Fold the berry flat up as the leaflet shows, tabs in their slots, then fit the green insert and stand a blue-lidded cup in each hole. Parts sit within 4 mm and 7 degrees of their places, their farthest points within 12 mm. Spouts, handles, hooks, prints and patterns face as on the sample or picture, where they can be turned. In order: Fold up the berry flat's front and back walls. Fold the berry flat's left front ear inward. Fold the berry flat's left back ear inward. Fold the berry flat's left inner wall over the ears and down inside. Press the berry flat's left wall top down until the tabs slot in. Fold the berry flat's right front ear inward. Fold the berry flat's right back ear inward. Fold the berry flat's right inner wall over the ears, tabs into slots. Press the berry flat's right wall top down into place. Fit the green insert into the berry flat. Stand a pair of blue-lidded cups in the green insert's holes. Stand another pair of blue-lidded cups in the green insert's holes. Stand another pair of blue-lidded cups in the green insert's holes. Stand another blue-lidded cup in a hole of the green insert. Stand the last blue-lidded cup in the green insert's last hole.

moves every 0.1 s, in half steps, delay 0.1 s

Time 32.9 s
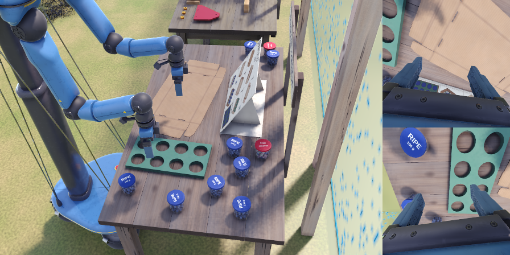C545 R441780504500600500502500600094e370745531 L469780594500600500502500600094e397735626

hold
R503500500501500496500
R507500500500500487500
R510498500499500484500
R507498500499500484500
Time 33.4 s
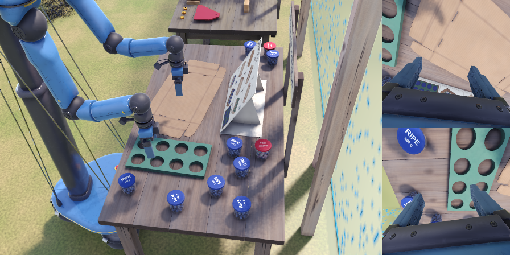C545 R442780504506600500502500600094e368745531 L469780594500600500502500600094e397735626

R506498499500500487500
hold
hold
hold
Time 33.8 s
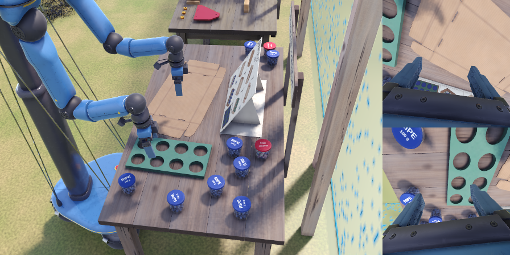C545 R443780504513599500502500600094e365746532 L469780594500600500502500600094e397735626

hold
hold
B501501500
B504507498
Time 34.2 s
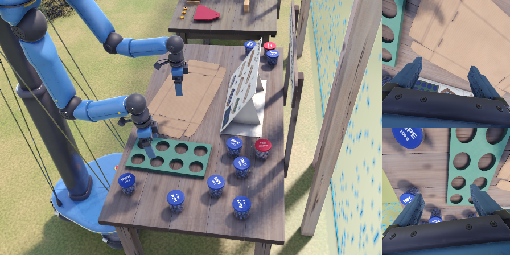C545 R444780504513599500502500600094e365746532 L469780594500600500502500600094e397735626

R502500501 B509518495
B515531493
B521541491
B526548489
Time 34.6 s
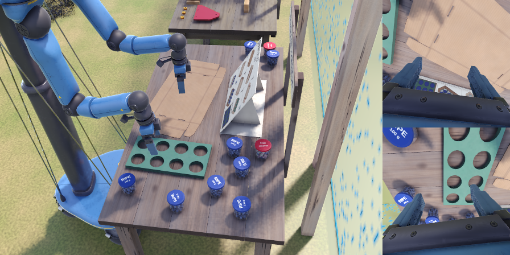C545 R447780510513599500503499600094e368746539 L473780599500600501503499600094e401735632

B528552487
B528553486
B527551487
B525546488
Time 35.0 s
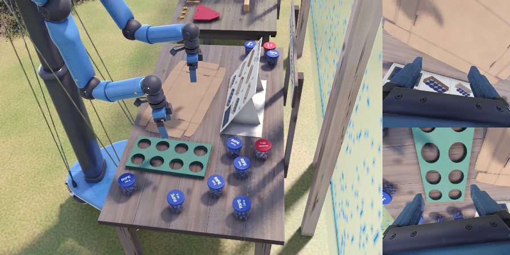C545 R457780531513599499507500600094e379746560 L487780619500600500507500600094e415735652

B521540490
B516531492
B510520495
B504508498
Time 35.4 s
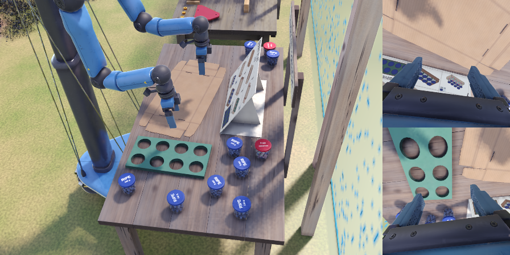C545 R465780544513599498510500599094e388746577 L497780631500600500510500599094e427735668

hold
hold
R497504508500492500500 L481500496501508498500 B500501500
R506508529500484500500 L471504506501518498500
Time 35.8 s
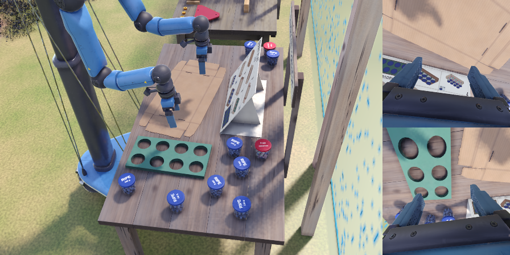C545 R464780544513599499509500600094e389746579 L496780630500600500511500599094e428735669

R515508544499480502500 L471510516500524500500
R520510550499478502500 L472512517500528500500
R522512551500476503500 L470512510500532500500
R520516550500474503500 L465512507503534500500
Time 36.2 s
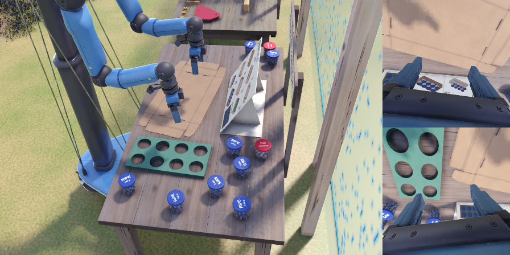C545 R468782554512599500493501600094e388746580 L490782634501600500530499595094e422738672

R523516549500472503500 L461514506503536500500
R523514552500472503500 L462516507500536500500
R524512555499472502500 L466516512500536500500
R524514558499472502500 L466514515500536500500
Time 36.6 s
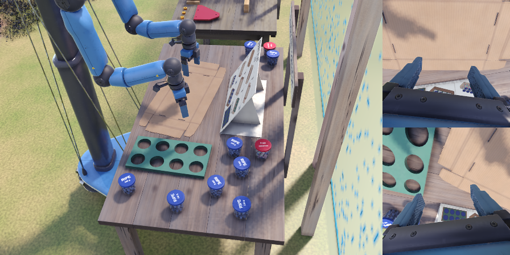C545 R472786565509600502472501596094e391746581 L482785634501600501555498583094e415742675

R524514558500474503500 L466514512500536500500
R524512555500474503500 L466516509500536500500
R522514554499472502500 L464514508501536498500
R522516554499472502500 L464514508501536498500
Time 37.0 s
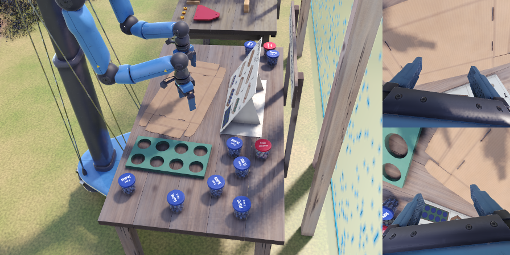C545 R478789578506600503453501588094e395745582 L474789637502600501576498565094e408744679

R524514555500472503500 L464514511500534500500
R524512555500472503500 L464516511502534501500
R526512556500472503500 L464516511502536501500
R524514555500474503500 L464514511500536500500
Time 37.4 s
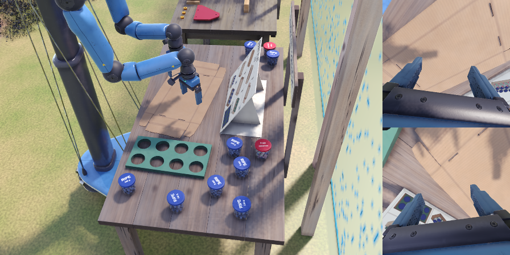C545 R483792591504600503435500576094e401744585 L466792639503600501591497541094e401746683

R524514555499474502500 L464514511500536500500
R522514554499472502500 L464514508501536498500
R522514554500472503500 L464514508501536498500
R525514553502472501500 L464514511500536500500
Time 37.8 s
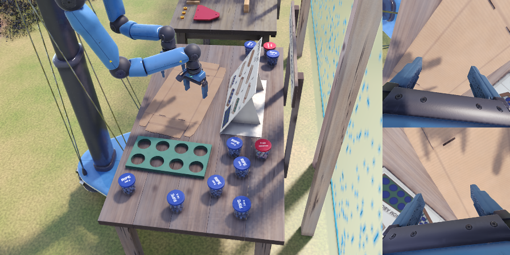C545 R488796603501600502420499560094e407742588 L458795641503600501599496514094e394746688

R525514553499472502500 L464516511500536500500
R522512554499474502500 L466516509500534500500
R520510550500476503500 L468512509500532500500
R518510543500478503500 L471512509500528500500
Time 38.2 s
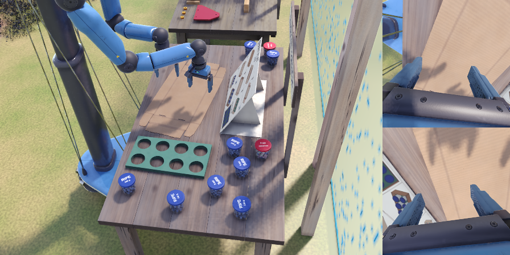C545 R493799615498600502409498542094e415739593 L450799643504600500599496487094e387747693

R517510535500482500500 L475510507500524500500
R513508530500486500500 L481508506500520500500
R508504516500492500500 L488504503
R504500505 L497500500500502500500
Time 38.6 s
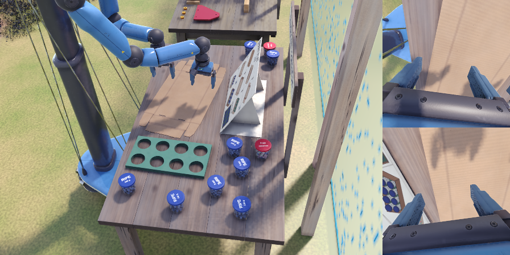C545 R496801623497600501405497530094e421735597 L445801645504600499595496470094e383746697

hold
hold
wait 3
R498498499
hold
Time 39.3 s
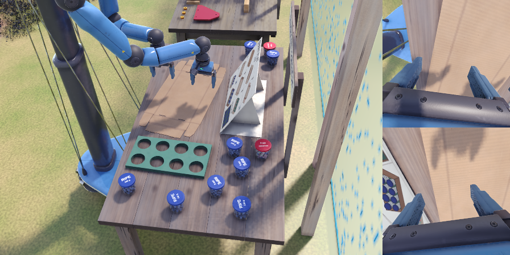C545 R496801623497600501405497530094e422735598 L446801645504600499595496470094e383746697

L498500499
R500500500
hold
R502514501 L502514501
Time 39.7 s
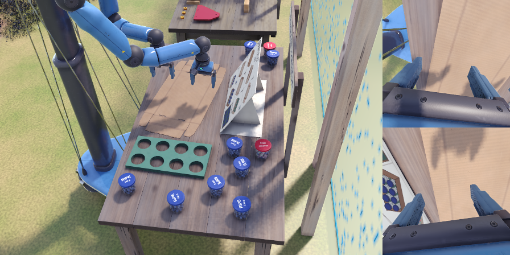C545 R496801623497600501405497530094e422735598 L445801644504600499595496470094e383746697

R502540501 L503540502500502500500
R503564502 L503562502
R505578504499500502500 L503576502499502502500
R505576504 L505576504
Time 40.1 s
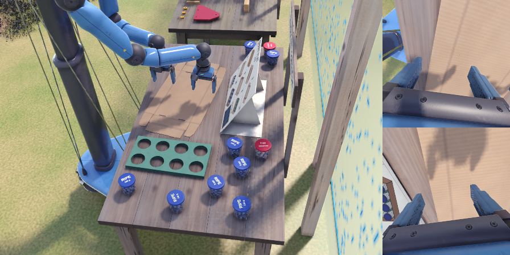C545 R497812623497600501405497530094e424734598 L446811645504600499595496469094e383746697

R502562504500502500500 L505562504
R499546502 L502544501
R497530500 L500530500
R494514501 L504516498
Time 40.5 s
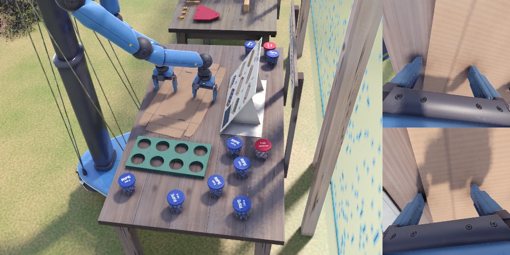C545 R497824624496600501405496531094e432728601 L447824645503600499595497469094e385746695

R489508504 L508506496
R486506505 L515504494
R485506504 L518502493
R486504505506498502500 L514500495494500501500
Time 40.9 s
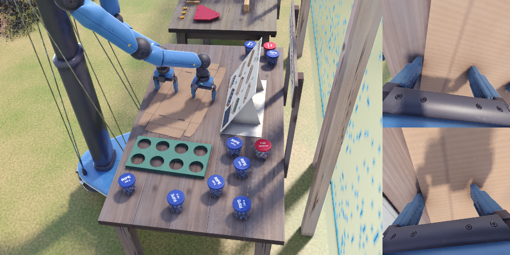C545 R496825624497600501405497531094e431728601 L448825645502600499595497469094e386746694

R488500503514500501500 L512496494484502498500
R488496503522500501500 L512492494477502498500
R488492503524500501500 L511488496476500499500
R488490503526500502500 L511486496474500498500
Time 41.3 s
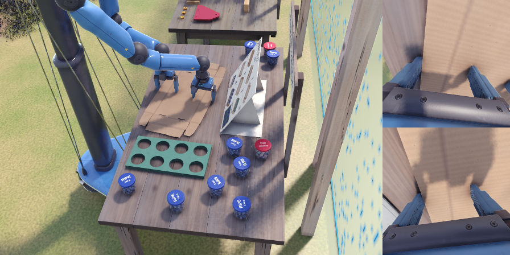C545 R496824625499599512405495532094e427732598 L448824645501599488595495468094e384746695

R486492502525500503500 L511484496474500498500
R488494503519504501500 L510486493481504499500
R490498507509510502500 L510490490491512498500
R490500510503514502500 L510492487496516499500
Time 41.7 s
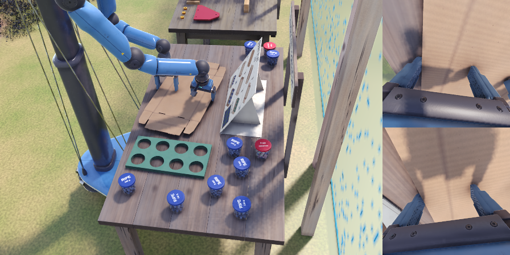C545 R496822625501596527406492534094e423735594 L448822644499596474594492466094e380746696

R489500512500516503500 L508494489498516499500
R486502512500512500500 L512492487500514500500
R478506513498506499500 L521488485500508500500
R470510513498502496500 L526488485502502504500
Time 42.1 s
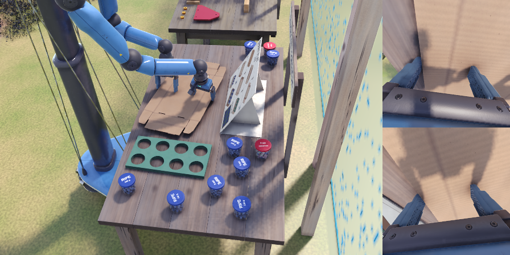C545 R496821626507596526410495544094e420737593 L448822643493597475590495456094e383746695

R468512513494500491500 L530490483504500511500
R466512512493498490497 L534490481505502514497
R464510511493500490500 L536490482504502511500
R464504511495500496482 L536484482500500503482
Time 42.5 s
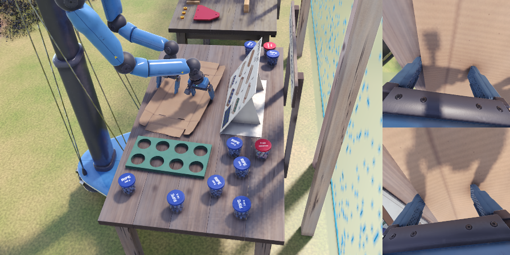C545 R495822627520596520410510543094e412740593 L448822643479596481589511456094e390747691

R464498511502500507500 L533480482
R463498513505500521470 L536474482494502481467
R467494511503500530500 L536468482494502471500
R466500509499498539466 L539474481497500463461
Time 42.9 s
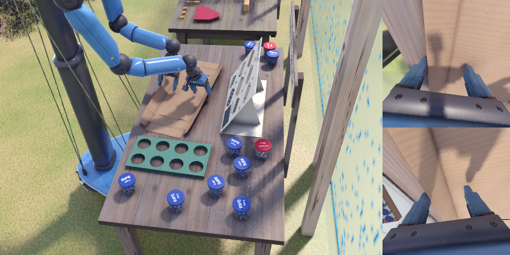C545 R494816627521596517411512544062e408741593 L448817643479597484589512456069e393746690

R475502507495496541500 L534488485503498462500
R484500505490494537481 L527496490509494464480
R479508505485490534500 L522506494514490468500
R476514502487490528500 L518508493510490473500
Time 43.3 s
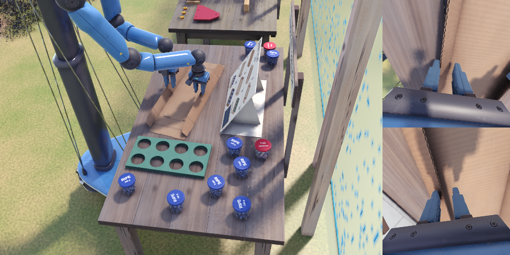C545 R491816628496599510409493541028e418737597 L453816642503600491591494459028e387747693

R475514504497494520500 L520508490501494478500
R468516506504496518500 L526508489495498484500
R463518510507498518500 L530506487494500485500
R457520511507500520500 L530502487494500485500
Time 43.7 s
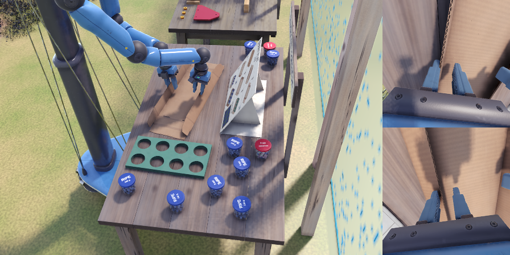C545 R489816628486599506408484537029e426732600 L457818641517598493591482462028e386746694

R454522511508500523500 L528504486492500484500
R453522513506498522500 L530506487492500484500
L522502491
R476522502501500508510 L508498496498500499500
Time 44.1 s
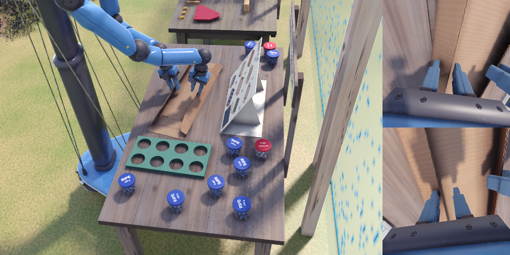C545 R486816630479597509410477536029e428730601 L459819640523597491589475463029e385746695

R491518496498500499500 L493494502502500507500
R506514489494500491500 L478494509505500514513
R520510483492500487500 L468494513507500518500
R531502481494500485500 L466494515507500518500
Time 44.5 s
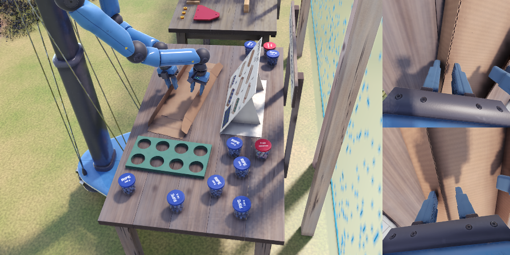C545 R488817629485599506408484537040e426732600 L455818641515599494591483463026e386746695

R533494482494500488500 L466488515506500515500
R528484486496500492500 L472480511504500511500
R519470491496500495500 L480470507502500507500
R505462496498502496500 L488462509502496504500
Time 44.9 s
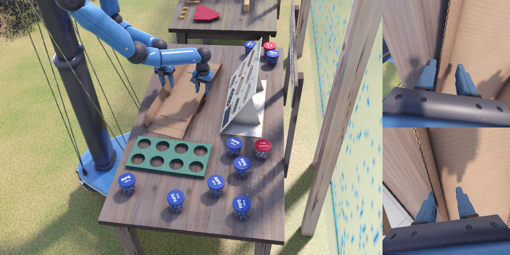C545 R495815625494600503408493538040e426732600 L449814644506600497592494462041e385746696

R496456499498508499500 L496458515503490502500
R488464499500520500505 L504464525503482502495
R483482500500530500500 L510480537503472502500
R478496499497536500508 L512496544505464504491
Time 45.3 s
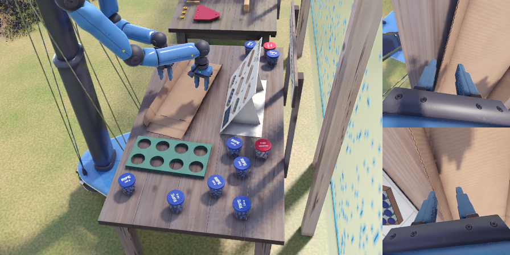C545 R493807625496600502412495547041e422734598 L449806648504600499596496472041e383746696

R476500499497536500500 L513500547505462504500
R476502499498536499504 L510502547505462504497
R476504499498538499500 L510502547506464502500
R476504499500538500503 L510502547506464502496
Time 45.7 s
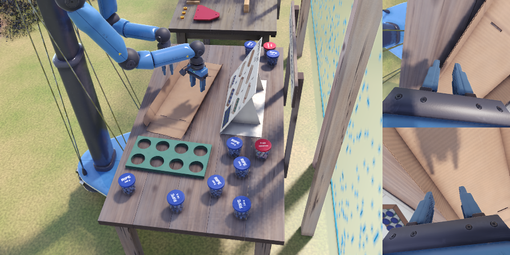C545 R488807625497600502429496570052e416738597 L451806658501600503600499501028e382746696

R476502499500536500500 L511502546505462504500
R476502499498536499503 L511502546505462504496
R478504499497538500500 L511500546506464502500
R477504498499538502504 L511500546506464502496
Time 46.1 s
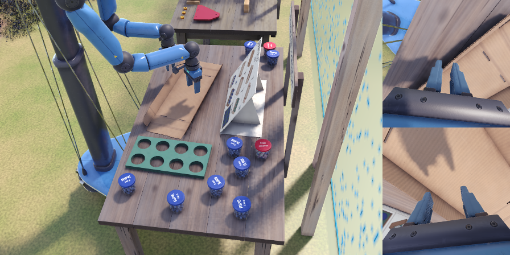C545 R483807624498600502452497588058e410740595 L453807669497600506596501529020e381746695

R477502501498536499500 L511502546503462502500
R476502499498536499503 L509502544503462502497
R477502498498536499500 L509500544505464504500
R477504498498538499503 L509500544505464504496
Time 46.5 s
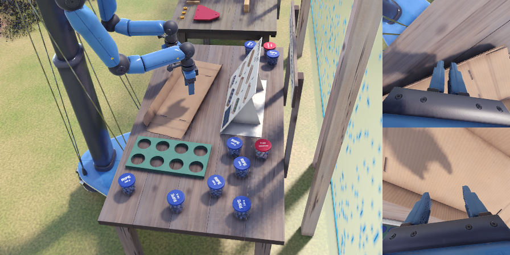C545 R478808624498600501479498598065e405742594 L455807679492599508583502555013e382746693

R477504501500538500500 L509502544506464502500
R476502499500536500504 L511502546506464502500
R477502498498536499500 L511500546505464504500
R477502498497536500500 L509500544505464504500
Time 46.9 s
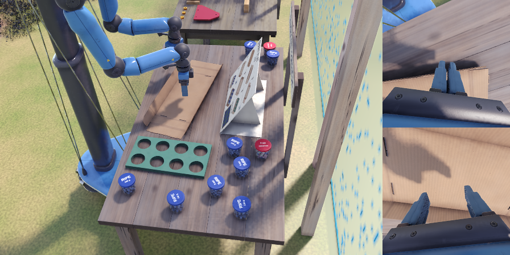C545 R473808623499600501507499600072e400744593 L458807689488599508564502577009e385746692

R478502499499534502500 L509500542505464504500
R480502500500530500504 L510500537505468504492
R484502501498526499500 L507502530503476502500
R488502499498518499500 L505500521503484500500
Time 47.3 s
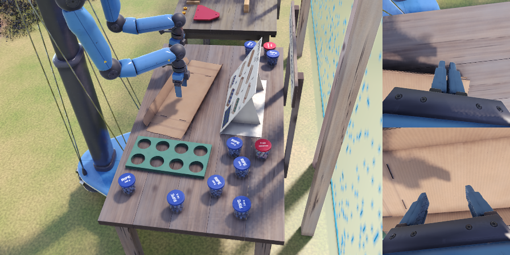C545 R468809623500600500532500595076e396745591 L459807698483598507543501590009e389747691

hold
hold
L500500500500500500500
L500500500
hold
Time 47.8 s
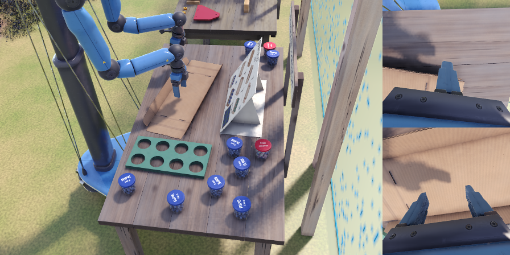C545 R467809623500600500537500593076e394745591 L460807700483598507538500592000e390747691

hold
hold
R501520498 L504518498
R505542496 L508536496
R509558494500502500500 L509546494
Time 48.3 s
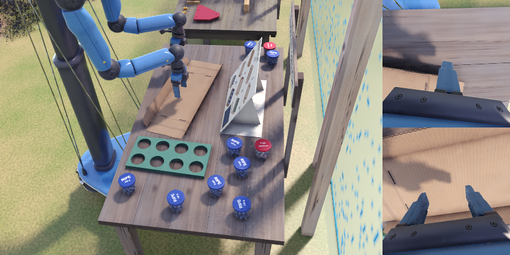C545 R467811623500600500537500593076e394745591 L460809700483598507538500592000e391747691

R510562493 L511550496
R506554495 L514538498
R502540497 L517522500500500500500
R498522499 L536510502
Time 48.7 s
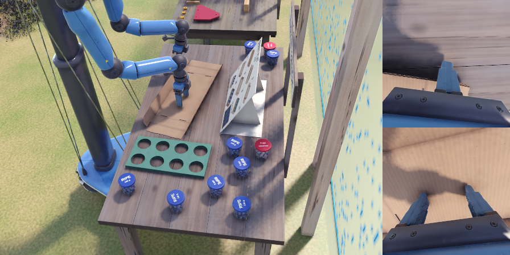C545 R469824622500600500538500592076e398744592 L463819699482598507538500592000e394746691

L561506498498500496500
R497520498500500503500 L576506482496500492500
L578510466496498489500
L562508446495498486500
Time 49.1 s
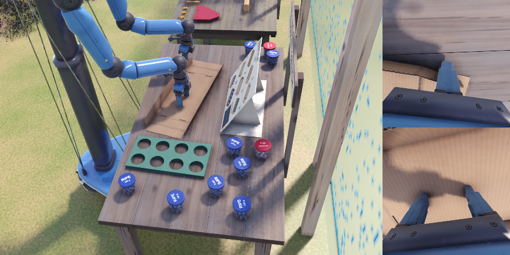C545 R469824622501600500538500592075e399744592 L473819697485599505538501592000e404745692

L541504431494500485500
L515502426495500486500
L496502428496500489500
L484504441496500492500
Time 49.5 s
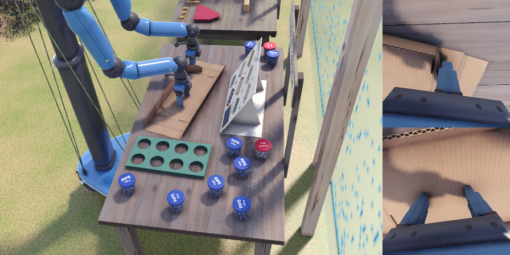C545 R470824622500600500538500592075e399744592 L482820684496600502538500593000e407745690

L485502459
L501494498
L520484537500500503500
L520468560503500510500
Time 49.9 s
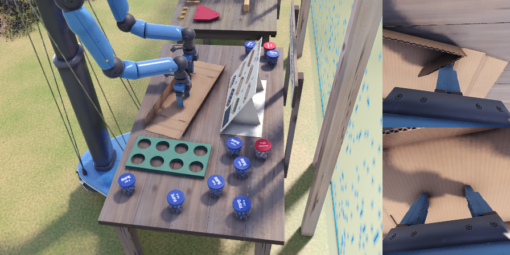C545 R470824622500600500538500592075e399744592 L480819677500600500538500592000e404746689

L518454563504500511500
L533452539502500504500
L556460509500500497500
L581476481497500490500
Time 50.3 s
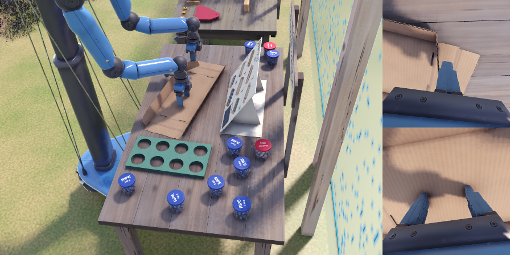C545 R470824622500600500538500592075e399744592 L485811688495600502538500592000e409745690

L597490460495500486500
L604496450494500485500
L605496449492500484500
L606496451491500481500
